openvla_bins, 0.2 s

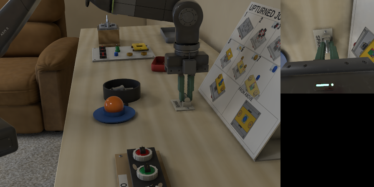R 126 7 1015, 2 94 35, 99 -6 10, 12. Camera 394, -3 -94 -35

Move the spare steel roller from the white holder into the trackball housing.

127 118 124 128 128 128 0
